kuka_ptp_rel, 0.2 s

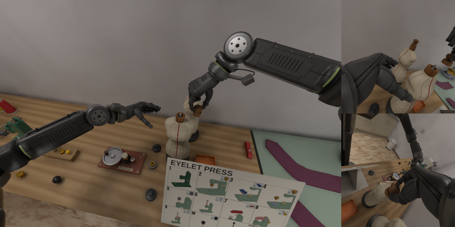R joints 98 36 -90 91 128 -73 -58, 479 -57 383, 0 0 -100, -35 94 0, 15, tips 15 19 105, 14 55 105, 5 38 53, -8 35 47, -18 35 43. L joints 44 59 -56 112 95 -26 41, 501 99 298, -14 -87 -47, -99 15 0, 81, tips 12 10 103, 17 -87 105, 4 -89 106, -10 -90 102, -24 -88 86. Torso joints 808. Base. Camera 134 7 709, 69 5 -73, 8 -100 0

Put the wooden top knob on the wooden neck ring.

R: PTP_REL {A1 0.08, A2 -4.82, A3 0.12, A4 -2.92, A5 0.03, A6 0.23, A7 0.00}
R: GRIP(0.0)
L: PTP_REL {A1 -0.55, A2 -0.96, A3 -1.23, A4 0.17, A5 -3.26, A6 1.25, A7 1.89}
